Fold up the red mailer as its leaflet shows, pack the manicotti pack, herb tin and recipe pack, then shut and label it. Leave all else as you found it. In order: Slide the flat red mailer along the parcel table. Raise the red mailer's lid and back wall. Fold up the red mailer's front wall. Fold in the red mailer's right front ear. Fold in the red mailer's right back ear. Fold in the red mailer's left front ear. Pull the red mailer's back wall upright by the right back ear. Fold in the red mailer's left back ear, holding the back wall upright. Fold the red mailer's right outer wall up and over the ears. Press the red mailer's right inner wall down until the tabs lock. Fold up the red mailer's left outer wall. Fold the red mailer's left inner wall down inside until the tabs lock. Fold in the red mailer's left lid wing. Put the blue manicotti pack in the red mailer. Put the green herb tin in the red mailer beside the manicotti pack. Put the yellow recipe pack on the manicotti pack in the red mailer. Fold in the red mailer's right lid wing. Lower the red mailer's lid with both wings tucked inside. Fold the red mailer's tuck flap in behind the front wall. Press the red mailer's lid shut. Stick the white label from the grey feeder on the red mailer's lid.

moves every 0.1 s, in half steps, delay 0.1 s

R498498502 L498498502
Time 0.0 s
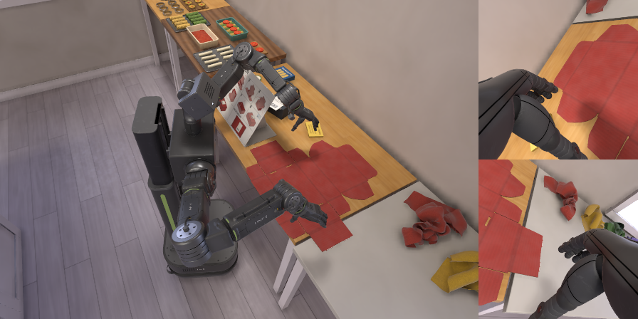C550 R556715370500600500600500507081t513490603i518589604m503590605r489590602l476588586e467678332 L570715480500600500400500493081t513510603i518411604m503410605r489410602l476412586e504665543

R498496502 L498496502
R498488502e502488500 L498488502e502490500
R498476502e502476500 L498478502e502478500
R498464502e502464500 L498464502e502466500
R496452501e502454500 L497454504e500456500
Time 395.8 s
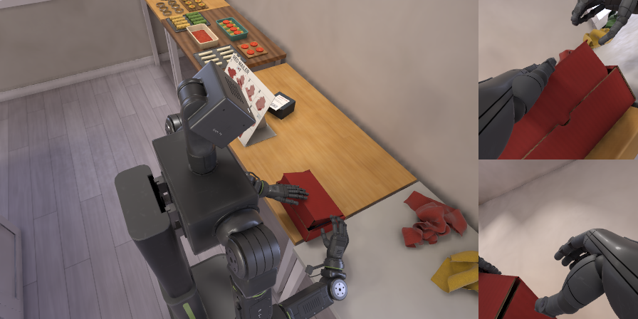C550 R576723369493523597535410524056t513505605i518573606m503574605r490574603l478573592e509718289 L545737397544589490410544492025t546413563i522380582m503371585r485378582l466398573e438715434

Ll500499499
L498502500500500498500
L498510502503502494500l500499498
L495518505503502492500l500499498
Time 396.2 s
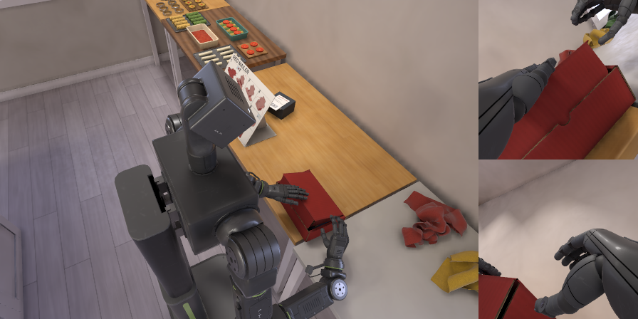C550 R576723369493523597535409524056t513505605i518573606m503574605r490574603l478573592e509718289 L545737397545589490411545492025t546413563i522380582m503371585r485378582l466397573e437715434

L493526505503502492500
L489530504503502494500l500499498
L490532500
L490532498l499499497
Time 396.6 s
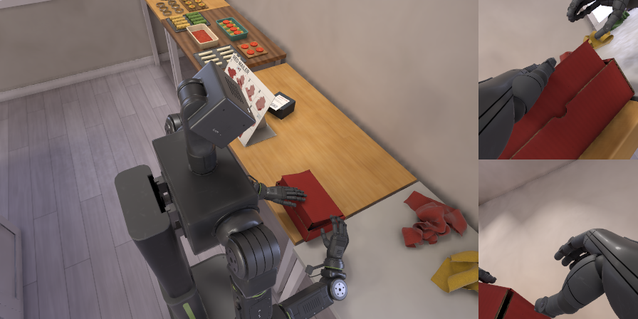C550 R576723369493523597535409524056t513505605i518573606m503574605r490574603l478573592e509718289 L544742397548587492413548495025t546413563i522380582m503371585r485378582l468398573e434714433

L491530496l499499497
L491528496l498499497
L492520497l498499496
L496510499l498498495
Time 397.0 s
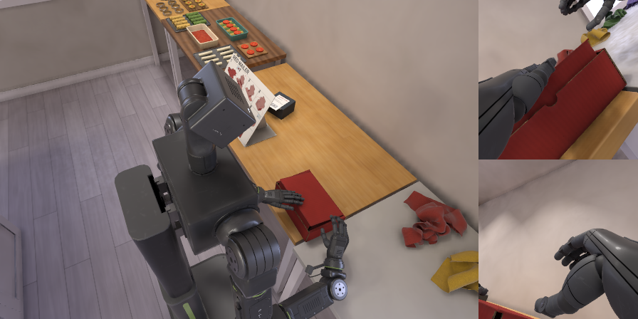C550 R576723369493523597535409524056t513505605i518573606m503574605r490574603l478573592e509718289 L542747397548587492413548495025t546413563i522380582m503371585r485378582l467396571e432714430

Ll499498495e501500506
Ll499499498
Ll500499500
hold
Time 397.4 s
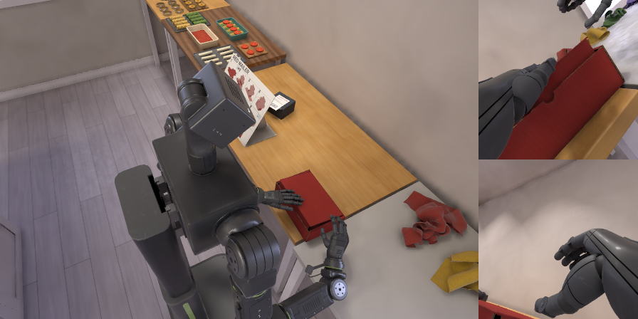C550 R576723369493523597535409524056t513505605i518573606m503574605r490574603l478573592e509719289 L542747397548587492412548494025t546413563i522380582m503371585r485378582l465395568e432715431

Ll501500502
Ll501502504
hold
L500498500
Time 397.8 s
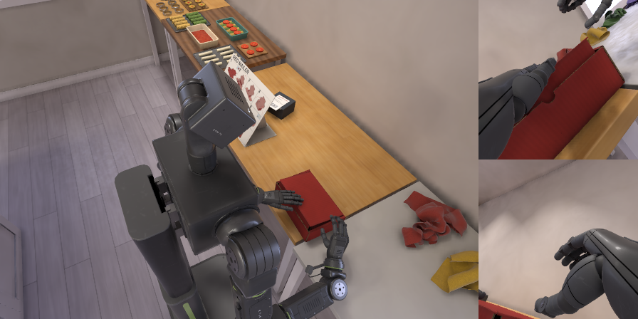C550 R576723369493523597535409524056t513505605i518573606m503574605r490574603l478573592e509719289 L542747397548587492413548494025t546413563i522380582m503371585r485378582l466396570e432714431

Ll500502502
Ll501503503
Ll500502502
Ll500501500
hold
L498506500l500500499
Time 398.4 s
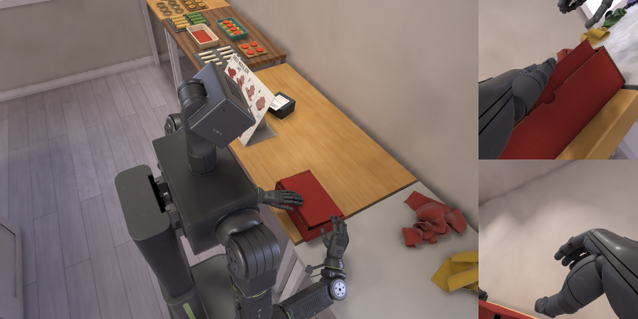C550 R576723369493523597535409524056t513505605i518573606m503574605r490574603l478573592e509719289 L542747397549587492413548494025t546413563i522380582m503371585r485378582l466397571e433715431

L496518499l500499499
L494530499l500499499
L494538499l500499500
R510494492496504497500 L496536499l500500501
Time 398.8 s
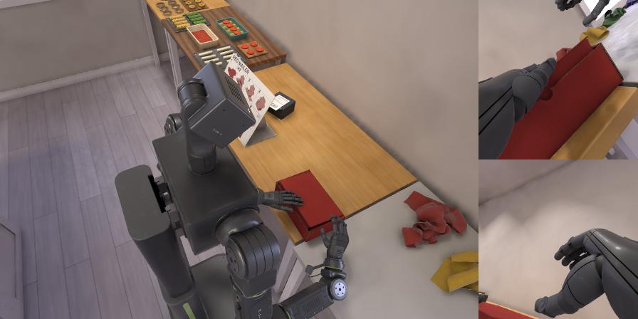C550 R576723369493523597535409524056t513505605i518573606m503574605r490574603l478573592e509719289 L542750397549587492413548495025t546413563i522380582m503371585r485378581l466395569e432715429

R528486479487512492500e507490473 L498530500l500502502
R545476465478520486500e511484459 L498520500l500504504
R554472459473526483500e512480453
R554470457473526481500e512480455 L497484504500500500500
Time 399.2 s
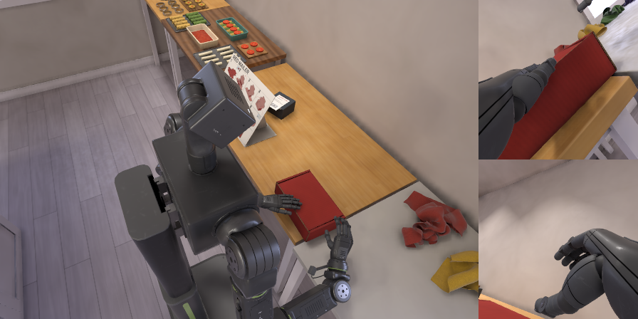C550 R581721365502531595532410529056t513505605i518573606m503574605r490574603l478573592e511716284 L542755397549587492413549495025t546413563i522380582m503371585r485377581l466396570e431715426

R556472457473526481500 L496444509500502500500m500501501r499502502l500502503
R556472459473526481500 L491414529502506500500m500500501l500502503
R556472459471528483500 L482408556504510499500l500499500
R554472461471528483500 L473420581506514499500r500499500
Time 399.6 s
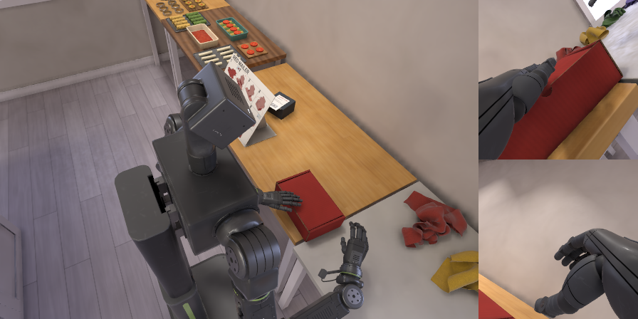C550 R592717358520545587528412539056t513505605i518573606m503574605r490574603l478573592e514713276 L541745399549587492413549497025t546413563i522380582m503371585r485379582l466398573e431712437

R554470459473528483500 L471430596507516497500
R544476467478522484500 L470434600507518497500
R526484480 L470436602507518497500r501500500e483376621
L470436602509518497500r500499499e483364609
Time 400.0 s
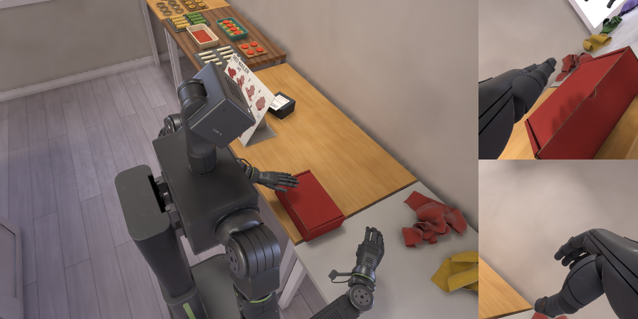C550 R602713351537555575526417549056t513505605i518573606m503574605r490574603l478573592e517709271 L536733416549587491413550507025t546413563i522380582m503371586r485378582l466397572e428695458

R500498498498502500500 L470436602509518497500e482358590
L473446583506516499500r500500499
L483466548r500499499
Lr501500500
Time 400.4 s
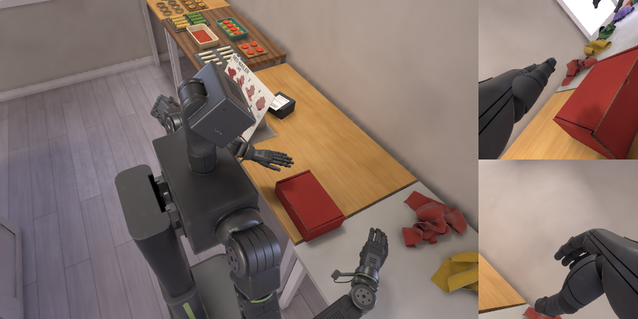C550 R603713351539556573526417550056t513505605i518573606m503574605r490574603l478573592e517708270 L531723432549587489415550518025t546413563i522380582m503371586r485378581l466397572e425674471

R498498498 Lr500501501
Lr500501501
Lr500501501
hold
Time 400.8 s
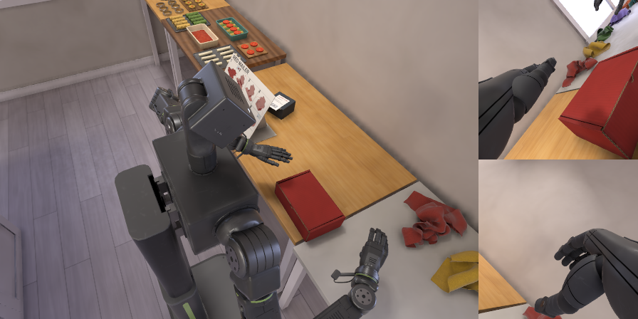C550 R603712351539556573526417550056t513505605i518573606m503574605r490574603l478573592e517708270 L531722433549587489415550519025t546413563i522380582m503371586r485378582l466397572e425673471

hold
R496500499 L496500497
hold
hold
R498498500 L498500500
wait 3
Rt500498500i500503500m500501500r500499499
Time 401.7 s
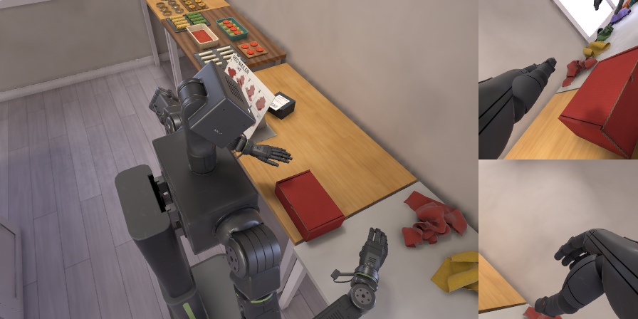C550 R602712351539556573526417550056t513505605i518574606m503574605r490574603l478573592e517708270 L531722433549587489415550519025t546413563i522380582m503371586r485378582l466397572e425673471

Rt500493500i501508500m501505500r500486496l500498501
Rt500488500i502512500m501510501r501469484l503474497
Rt500487499i502512499m502513500r502463464l505459480
Rt500491498m501511499r501476461l504465462
Ri500503499m501507499r501491472l501485464
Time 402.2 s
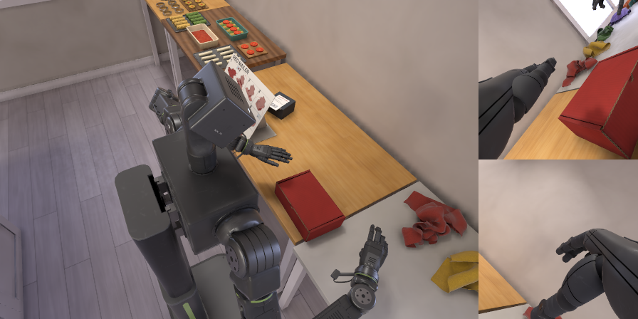C550 R602712351539556573526417550081t513493604i520587605m505585606r491537577l482539582e517708270 L531722433549587489415550519025t546413563i522380582m503371586r485378582l466397572e425673471

Rr501498489l500499478
Rt500499500r500500497l500501494
Rr500500498l501499497
Rr500500498l501500498 Ll500499498
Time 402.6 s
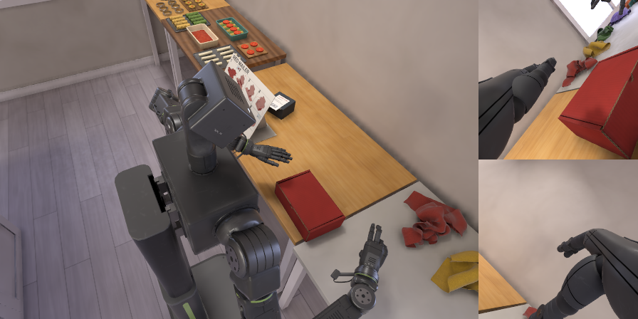C550 R602712351539556573526417550081t513489603i520589604m505590605r491534558l482532552e517708270 L531722433549587489415550519025t546413563i522380582m503371586r485378582l466397572e425673471

Rr500500498 Lt507504502i500502503m500501501
Rr500500498 Lt519522513i498509509m500507506r501503503
Lt516547529i497521518m500522515r502509509l502502502
Lt492569538i496527519m500528515r503523517l505506506
Rl500501499 Lt453578530m500526512r503524515l508511511
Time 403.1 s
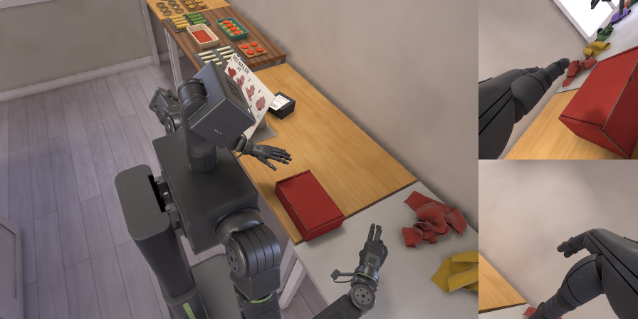C550 R602712351539556573526417550081t513490603i520589604m505590605r492534556l483532551e517708270 L531722433549587489415550519039t565441581i520393594m503385597r487384588l468399575e425673471

Lt450557515m500516506r502517509
Lt468530502i499506502m500511503r501511504l504505504
Lt487512497m500507501r501506502l502502502
Lt495505498l501502502
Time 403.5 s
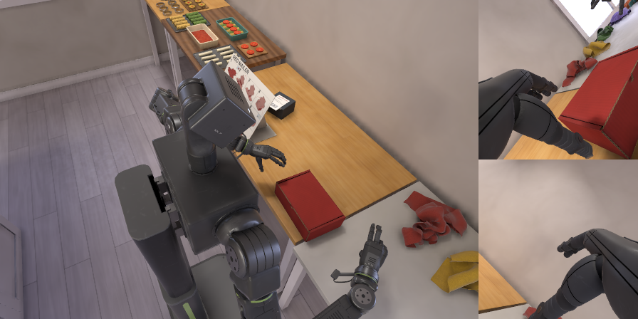C550 R602712351539556573526417550081t513490603i520589604m505590605r492534555l482533550e517708270 L531722433549587489415550519081t517507605i518411604m504408605r489407601l475409584e425673471

Lt496503499l501503502 B502504503
B505511509
Li500500501 B509521517
B513531525
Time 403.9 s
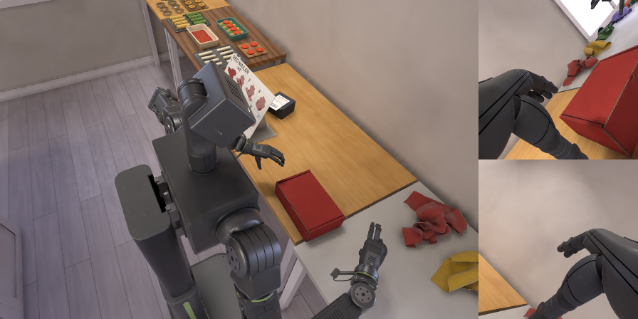C550 R602713355538556574525417550081t513490603i520589604m505590605r492534555l482533550e519708276 L530722436549587490415550518081t513511603i517411604m504410605r490409602l476412586e422673475

B516541533
Li500499500 B519548539
B522554544
B524559548
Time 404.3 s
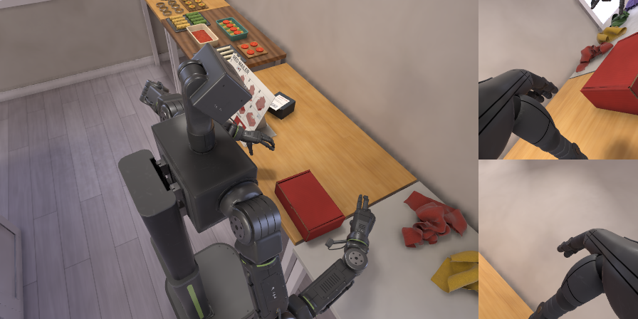C550 R599712388530556577520417552081t513490603i520589604m505590605r492534555l482533550e524708303 L519722462549587495414550509081t513511603i517411604m504410605r490409602l476412586e406673490

Li500501500 B525563551
B525565553
B525566554
B525565553
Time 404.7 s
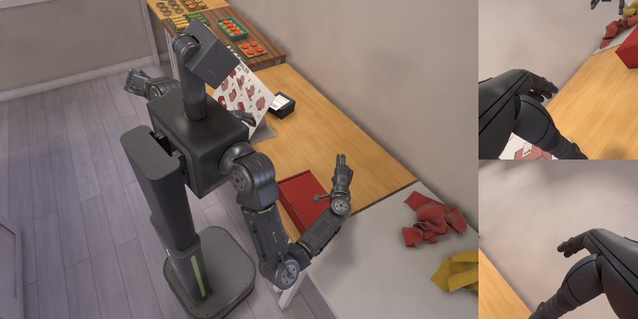C550 R589713436518556581512417555081t513490603i520589604m505590605r492534555l482533550e527708341 L498722497550587502413550496081t513511603i517412604m504410605r490409602l476412586e382673508

B524562550
B522557546
B520552542
L499498494502500500500 B518545537
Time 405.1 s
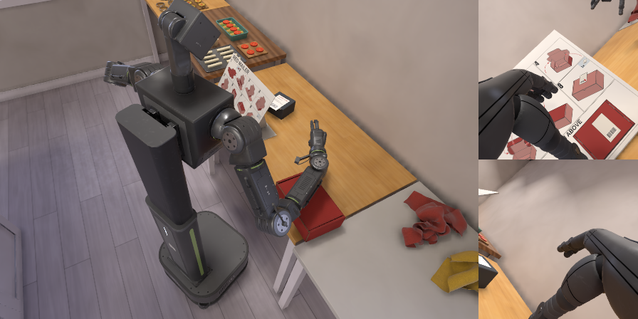C550 R571712480507556582504417556081t513490603i520589604m505590605r492534555l482533550e525708375 L473723527549587509415550484081t513511603i517411604m504410605r490409602l476412586e358673521

L501498494 B515536530
B511527522
B508518514
B504508507
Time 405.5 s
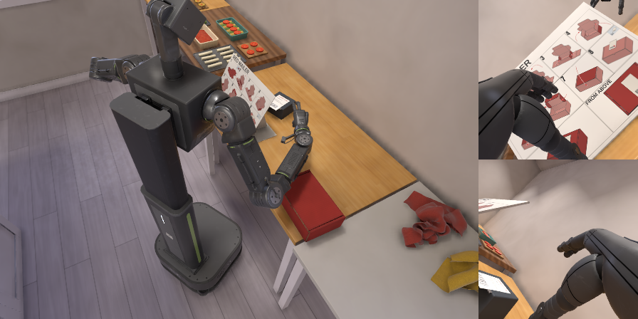C550 R559712504500556583500417556081t513490603i520589604m505590605r492534555l482533550e522708393 L457723543548587513416550477081t513511603i517411604m504410605r490409602l476412586e346673526

hold
hold
hold
hold
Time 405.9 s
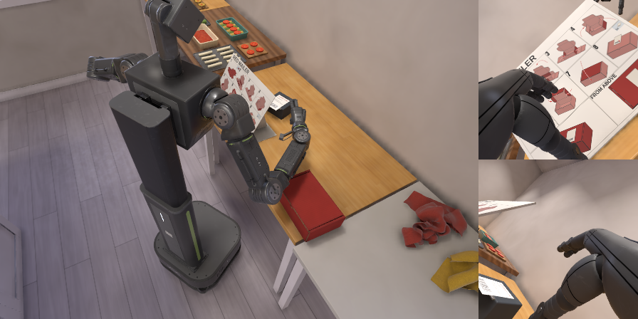C550 R559712504499556583500417556081t513490603i520589604m505590605r492534555l482533550e522708393 L457722543548587514417550477081t513511603i517411604m504410605r490409602l476412586e345673526

hold
R488516524502500500500t500504501i500495501m500495500 Lt500495501i500509501m500505500r500506500l501503502
R478534543504498501500t500510501i500490501m500489500
R471548560506498499500t500511501i500488500m500488500 Lt500495501i500508501m500505500r500506500
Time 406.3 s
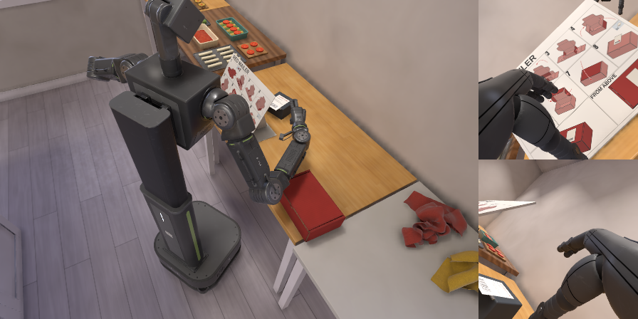C550 R558714507499556583500417555081t513492604i519585606m505587605r492534555l482533550e521710397 L456722543548587514417550476081t513508604i517416605m504413605r490413602l476413587e345673526

R468550563506498499500t500513500m500488500 Lt500493500i500506500m500505500r500506500l500503502
R468550565508498499500t500511500i501492499m500488500 Li500506500m500505500r500506500l500504502
R466550565t500512500i501489500m500488500 Lt499495500i500505500m500505500r500506500
R468550565506500499500t500513500i500487500m500488500 Lt499494500i500506500m500505500r500506500l500503501
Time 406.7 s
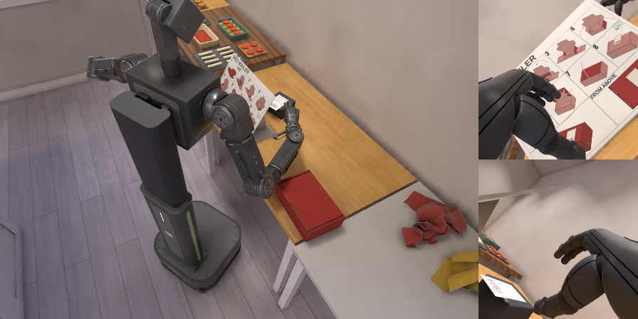C550 R553723518498552586499414552053t513507605i520573605m505572605r492534555l482533550e514717410 L456722543548587514417550476066t513501604i517425605m504419605r490420602l477418589e345673526

R468550565506500499500t500505500i500498500m500499500 Lt500494500i500506500m500505500r500506500l500503501
R470552564506498499500t501517497i499493499m500493498r500500498l500500499e472516576 Lt500494500i500506500m500505500r500506500
R471548560506498501500t500501500i500496500m500496500r500499500l500499500e477510571 Lt500495500i500505500m500505500r500506500l500505502
R478534541t500504500i500497500m500497500r500500501l500499500e485504548 Lt500495500i500505500m500505500r500505500l500510502
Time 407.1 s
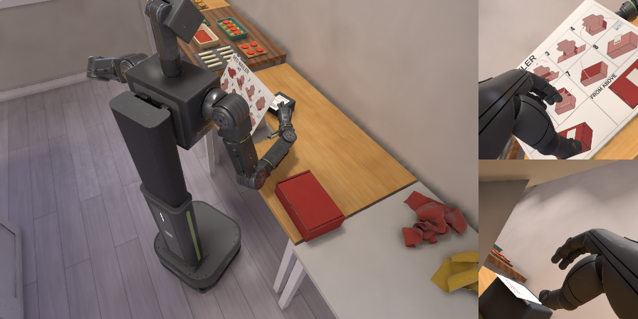C550 R547732530498548587498412548030t513520604i520563605m505563604r492534555l482533549e509720423 L456722543548587514417550476053t513494604i517431605m504425605r490427602l477421590e345673526

R488516520502500500500t501516495i499490498m500491498r500500499l500500499e491502525 Lt500495500i500505500m500505500r500505500
Rt500503500i500498500m500498500r500501500l500501500 Lt500495500i500505500m500505500r500505500
Rt500495501i500501501m500501501 Lt500495500i500504500m500505500r500505500l500504500
Ri501505501r500500501l500500501 Lt500496500i500505500m500505500r500505500l500504500
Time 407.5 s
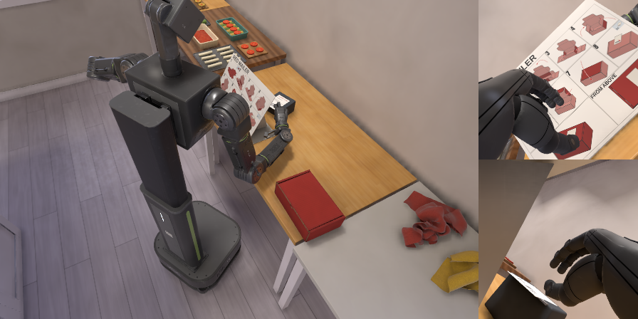C550 R545735534497547588498412547016t513528603i519557604m505557604r492534555l482533549e507721426 L456722543548587514417550476042t512489604i517437605m504431605r490434602l477431592e345673526

Lt500496500i500504500m500505500r500505500l500504500
Lt500496500i500504500m500505500r500504500l500504500
Lt500496500i500504500m500505500r500504500l500504500
R501498496 Lt500496500i500504500m500505500r500504500l500505500
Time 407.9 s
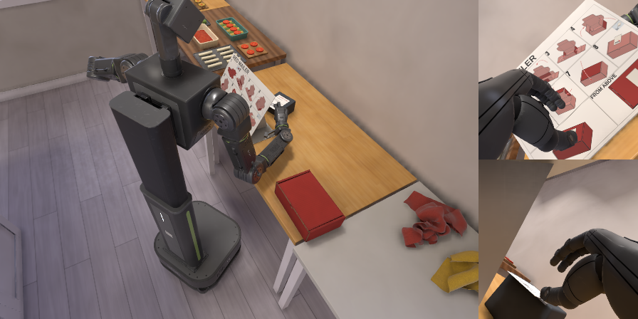C550 R545735534497547588498412547030t513518605i520561605m505561605r492534555l482533550e508721426 L456722544548587514417550476032t512484604i517442605m504437605r490439602l477436592e345673526

Lt500496500i500504500m500505500r500504500l500505500
Lt500496500i500504500m500505500r500504500l500505500
Lt500496500i500504500m500505500r500504500l500505500
R500500498 Lt500496500i500505500m500505500r500504500l500505500
